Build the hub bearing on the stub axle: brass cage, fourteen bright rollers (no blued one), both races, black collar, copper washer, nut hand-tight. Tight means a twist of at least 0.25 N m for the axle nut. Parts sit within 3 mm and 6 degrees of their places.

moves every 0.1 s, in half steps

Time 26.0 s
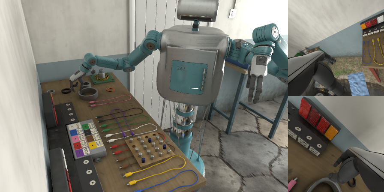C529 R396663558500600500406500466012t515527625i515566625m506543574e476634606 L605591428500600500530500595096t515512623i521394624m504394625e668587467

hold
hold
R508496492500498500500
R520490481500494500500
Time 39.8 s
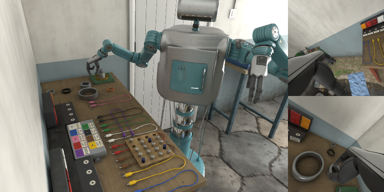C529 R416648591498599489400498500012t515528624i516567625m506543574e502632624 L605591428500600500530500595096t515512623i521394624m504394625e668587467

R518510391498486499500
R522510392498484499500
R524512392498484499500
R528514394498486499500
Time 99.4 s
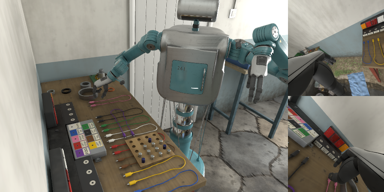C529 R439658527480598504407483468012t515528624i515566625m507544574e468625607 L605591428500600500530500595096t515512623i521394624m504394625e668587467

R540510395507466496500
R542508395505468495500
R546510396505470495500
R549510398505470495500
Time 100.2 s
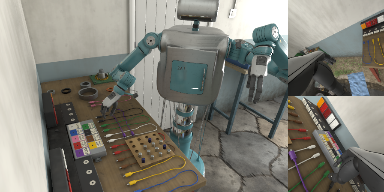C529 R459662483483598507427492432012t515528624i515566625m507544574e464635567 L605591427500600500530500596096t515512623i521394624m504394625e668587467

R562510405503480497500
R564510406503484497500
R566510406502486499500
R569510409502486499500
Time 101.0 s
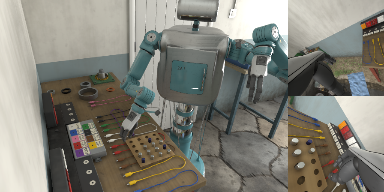C529 R488667444484598508440497420012t515528624i515566625m507544574e484637529 L605591428500600500530500596096t515512623i521394624m504394625e668587467

R572510422
R564510435
R546510453498498499500
R528510473
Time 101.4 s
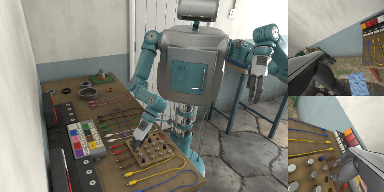C529 R499669432484598508441497419012t515528624i515566625m507544574e496632517 L605591427500600500530500596096t515512623i521394624m504394625e668587467

R514508487
hold
hold
hold
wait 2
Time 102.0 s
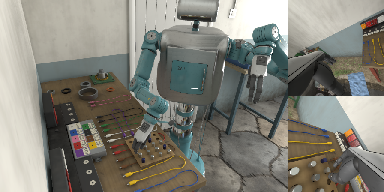C529 R501670431484598508442497419012t515528624i515566625m507544574e498632516 L605591428500600500530500595096t515512623i521394624m504394625e668587467

R502510499
R505520495
R507526496
R505524497
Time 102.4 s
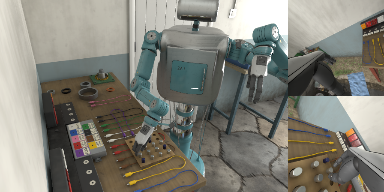C529 R502673430484598508442497419012t515528624i515566625m507544574e500632516 L605591427500600500530500595096t515512623i521394624m504394625e668587467

R502516499
hold
R500502500
Rt500502500i500497500
Rt500504500i500495500
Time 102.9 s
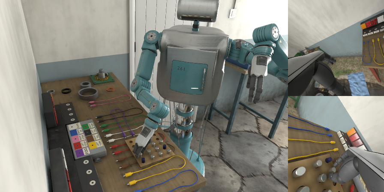C529 R502675430484598508442497419011t515528624i515566626m507544574e500632516 L605591428500600500530500595096t515512623i521394624m504394625e668587467

Ri500495500
Rt500502500i500498500
Rt501503499i501495499
Rt500501500i500499500
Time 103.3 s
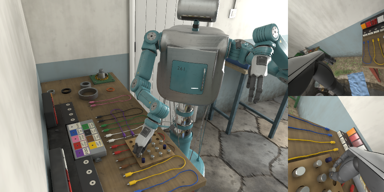C529 R502675430484598508442497419006t515532624i515561626m507544574e500632516 L605591428500600500530500595096t515512623i521394624m504394625e668587467

Rt500502500i500496499
Rt501507499i501492498m500500498
Rt501512497i502488496m500500497
Rm500500497
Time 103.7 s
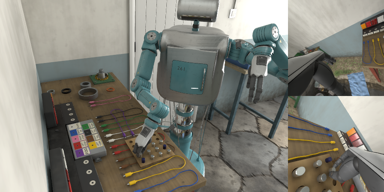C529 R502675430484598508442497419004t515533624i516559625m507544573e500632516 L605591428500600500530500595096t515512623i521394624m504394625e668587467

R500498500m500500497
R500488500t501511496m500500497
R497478503m500500497
R483476522i502489496m500500497
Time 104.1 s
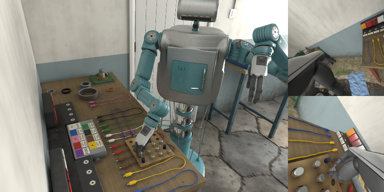C529 R502673430484598508442497419003t515533624i516559625m507544569e500632516 L605591427500600500530500595096t515512623i521394624m504394625e668587467

R467480545m500500497
R448486566500502500500
R438488580m500500497e432524566
R433490589502504501500
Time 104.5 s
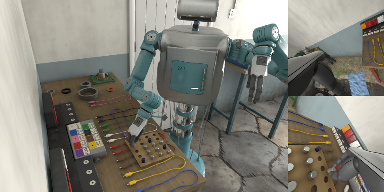C529 R492669443484598507441496419003t515533624i516558625m507544566e489637527 L605591427500600500530500595096t515512623i521394624m504394625e668587467

R432492593502506499500
R434494594501508498500m500501498
R436494594500508500500
R436494594502510501500
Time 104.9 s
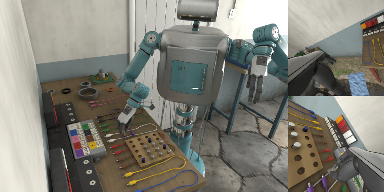C529 R479668463485599508438496422004t515533624i516558625m507545563e476640545 L605591427500600500530500595096t515512623i521394624m504394625e668587467

R438494595502510501500e449490587
R440496595502512501500e450482590
R440496597502514501500
R441494598502514501500
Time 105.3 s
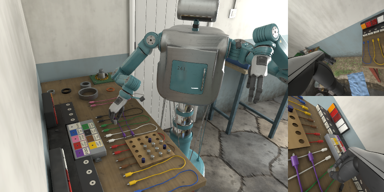C529 R466667484485598510431497428004t515533624i516558625m507545563e466637564 L605591428500600500530500595096t515512623i521394624m504394625e668587467

R443494598500516500500
R443496598500518500500
R445496599502518501500
R447494599502518501500
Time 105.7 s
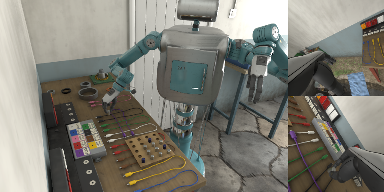C529 R455666502486598511424497435004t515533624i516558625m507545563e459628586 L605591428500600500530500595096t515512623i521394624m504394625e668587467

R449494600502520501500
R451496601502522501500
R451496602500524500500
R452496605500526500500
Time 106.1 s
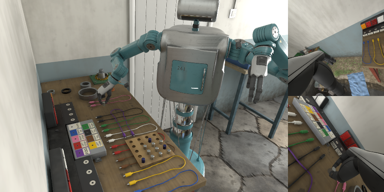C529 R444664526489599513414497449004t515533624i516558625m507545563e462618606 L605591427500600500530500595096t515512623i521394624m504394625e668587467

R451494607502526501500
R454494605502528501500
R454496605501530502500
R456496606501530502500e575512550
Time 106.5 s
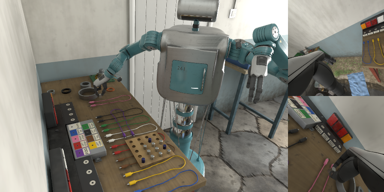C529 R435663546492599514406498465004t515533624i516558625m507545563e476617622 L605591428500600500530500595096t515512623i521394624m504394625e668587467

R458494607502530501500e582528535
R460496607502532501500e577530523
R462496606502534501500e559516519
R464498606502536501500e554522509
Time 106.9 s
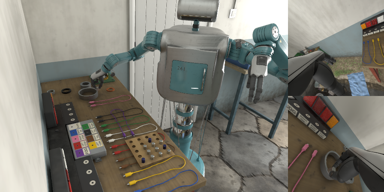C529 R426662572496599517401497490004t515533624i516558625m507545563e491621628 L605591428500600500530500595096t515512623i521394624m504394625e668587467

R464498608502536501500e545520504
R465498609502538501500e529508506
R468496607502538501500e518496509
R468496605501538502500e510494507
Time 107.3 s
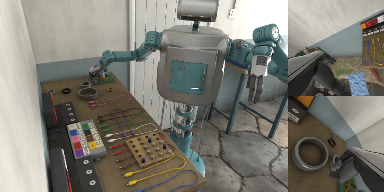C529 R419662595501598518402498518004t515533624i516558625m507545563e498623630 L605591428500600500530500595096t515512623i521394624m504394625e668587467

R471498604499538502500e505496504
R473498603500540500500e498498501
R474498599502540501500e492496500
R475500597502538501500e485494500
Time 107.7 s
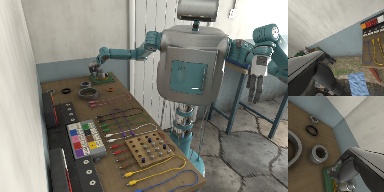C529 R413661617506598516411497545004t515533624i516558625m507545563e498622630 L605591428500600500530500595096t515512623i521394624m504394625e668587467

R477502595502538501500
R480504594502540501500
R481506590502538501500
R484514581502534501500
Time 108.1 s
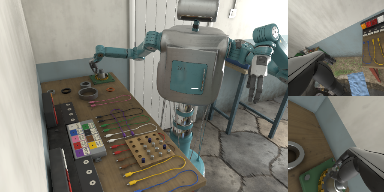C529 R409662637510598515427498569004t515533624i516558625m507545563e494622629 L605591427500600500530500595096t515512623i521394624m504394625e668587467

R486520565499528502500
R491520539499518502500
R495516519502508501500
R498510506
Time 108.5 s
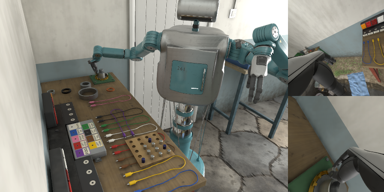C529 R407666647512598513438497578004t515533624i516558625m507545563e490622627 L605591428500600500530500595096t515512623i521394624m504394625e668587467

hold
hold
hold
hold
R502508501
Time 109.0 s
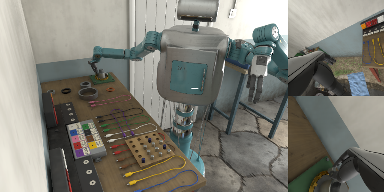C529 R407667647512598513438497578004t515533624i516558625m507545563e490622627 L605591428500600500530500595096t515512623i521394624m504394625e668587467

R502516501
R502518501
R500512500
R502506499
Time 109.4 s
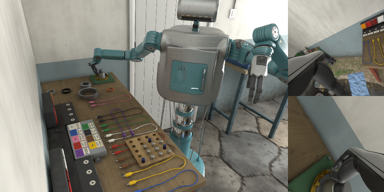C529 R408670647512598513438497578004t515533624i516559625m507545563e491623627 L605591428500600500530500595096t515512623i521394624m504394625e668587467

R504502499
R504502499t502511497i501490497
hold
R498504499
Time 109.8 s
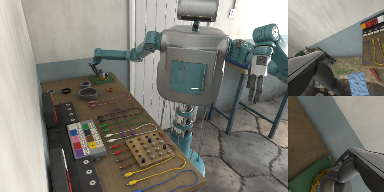C529 R408670647512598513438497578003t516534624i516559625m507545563e491624627 L605591428500600500530500595096t515512623i521394624m504394625e668587467

R498506499
R498504499
hold
hold
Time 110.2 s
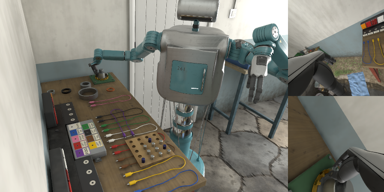C529 R408671647512598513438497578003t516534624i516559625m507545563e491624627 L605591428500600500530500595096t515512623i521394624m504394625e668587467

Rt501508497i502492497
Rt500503499i500497499
Rt500499500i500501500
R500500500t500499500
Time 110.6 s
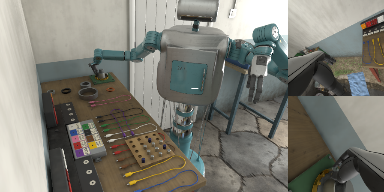C529 R408671647512598513438497578005t516532624i515561625m507545563e491624627 L605591428500600500530500595096t515512623i521394624m504394625e668587467

Rt500498500i500502500
Rt500498500i500502500
hold
Ri499502500m500500502
R500498500t500498500i500503500
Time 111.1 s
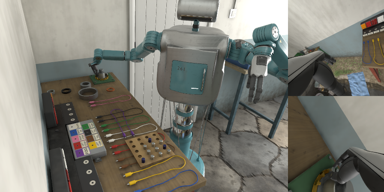C529 R408671647512598513438497578008t516530624i515563625m507545563e491624627 L605591428500600500530500595096t515512623i521394624m504394625e668587467

R500490500t500497501i500503500m500499507
R499480496m500497506
R501480475500494500500m499499507e504490507
R501484451500486500500m499500505
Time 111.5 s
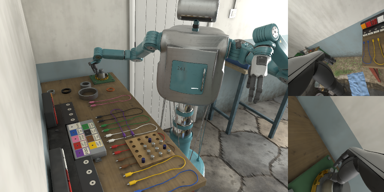C529 R408668645511598513437497577012t515528625i515566626m507543570e491623627 L605591428500600500530500595096t515512623i521394624m504394625e668587467

R505490422500478500500
R507494400500472500500m500500502
R510496391500470500500
R511496387500468500500m500500501
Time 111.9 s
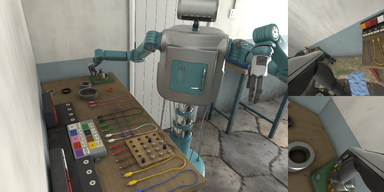C529 R409666626508598516423496564012t515527625i516566626m506543573e493625627 L605591427500600500530500595096t515512623i521394624m504394625e668587467

R513498387499468498500e495506495
R515500388499468498500e490504493
R519500387498468499500e488506490
R521500388498468499500e487508488
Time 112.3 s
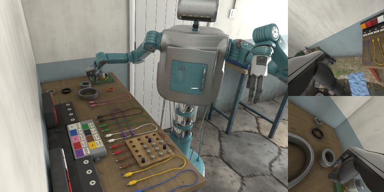C529 R412666601505598517410497544012t515527625i516566626m506543574e492626625 L605591428500600500530500595096t515512623i521394624m504394625e668587467

R522500390500466500500e482508484
R524500391500466500500e478506481
R529502390498468499500e474506480
R531500390498468499500
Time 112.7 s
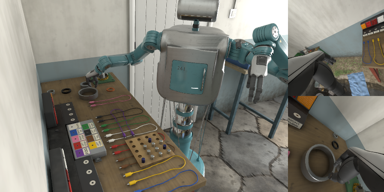C529 R417666578500598518402496521012t515527625i516566626m506543574e487628621 L605591428500600500530500595096t515512623i521394624m504394625e668587467

R535502391499466498500
R536500394499466498500
R538500394498466499500
R540500395500466500500e460502464
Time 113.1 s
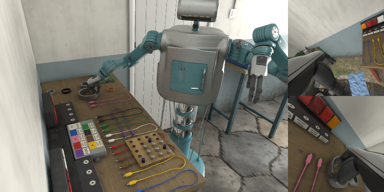C529 R425666555496598517400497496012t515527625i516566626m506543574e480630614 L605591428500600500530500595096t515512623i521394624m504394625e668587467

R544502396500466500500e457500459
R548502397498466499500e459504453
R549502398498466499500
R551500398499466498500
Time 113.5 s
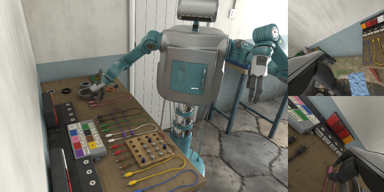C529 R434666533491598516404496471012t515527625i516566626m506543574e471631604 L605591428500600500530500595096t515512623i521394624m504394625e668587467

R553500401499466498500
R557502402498464499500
R560502403498464499500
R562502405501466498500
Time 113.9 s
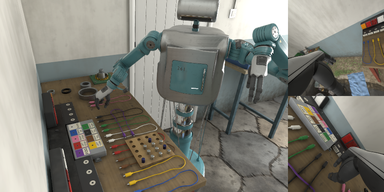C529 R446667511488598513415496448012t515527625i516566626m506543574e466634590 L605591428500600500530500595096t515512623i521394624m504394625e668587467

R564502406501466498500
R565502408498466499500
R569502409498466499500
R570500412499466498500
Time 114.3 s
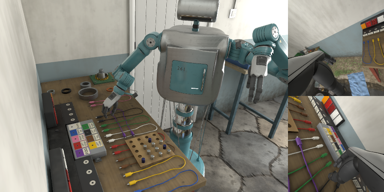C529 R460667491485598511430497428012t515527625i516566626m506543574e467638573 L605591428500600500530500595096t515512623i521394624m504394625e668587467

R572500412499468498500
R574502415498468499500
R575502417498466499500
R577502418500466500500
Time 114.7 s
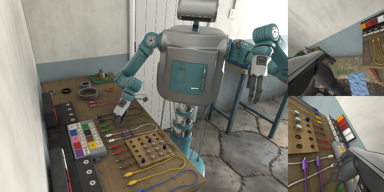C529 R475667473483598506450497414012t515527625i516566626m506543574e472642557 L605591427500600500530500595096t515512623i521394624m504394625e668587467

R578502420500468500500e528498431
R580502421498468499500
R582502423499468498500
R583504428499468498500
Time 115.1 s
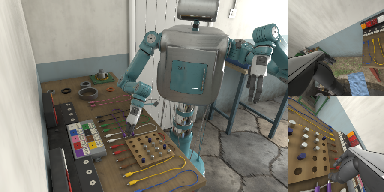C529 R492668456482598503472497404012t515527625i516566626m506543574e479641542 L605591428500600500530500595096t515512623i521394624m504394625e668587467

R574506436498472499500
R562508449500478500500
R543508466500486500500
R524506482498492499500
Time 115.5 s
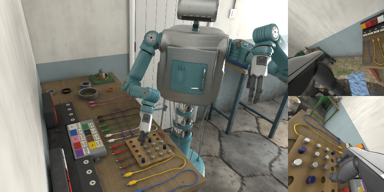C529 R505669444482598500488498401012t515527625i516566626m506543574e486640532 L605591427500600500530500595096t515512623i521394624m504394625e668587467

R508504494
hold
hold
hold
hold
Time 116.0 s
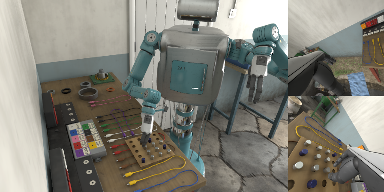C529 R506670443482598499489497401012t515527625i516566626m506543574e487640532 L605591427500600500530500595096t515512623i521394624m504394625e668587467

R504510501
R508520500
R509526498
R507524498
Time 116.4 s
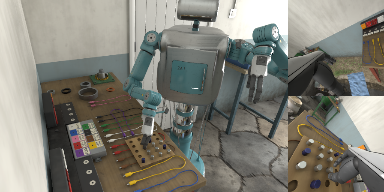C529 R507673443482598499489497401012t515527625i516566626m506543574e488641533 L605591428500600500530500595096t515512623i521394624m504394625e668587467

R504516501
hold
R500500500
Rt500504500i500497500
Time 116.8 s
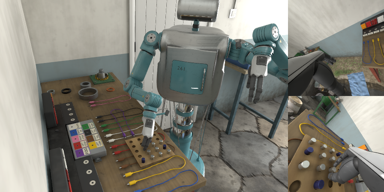C529 R508675443482598499489497401012t515527625i516566626m506543574e489642533 L605591428500600500530500595096t515512623i521394624m504394625e668587467

Rt500506500i500495500
Ri500495500
Rt500505499i500495499
R500498500t500502500i500497500
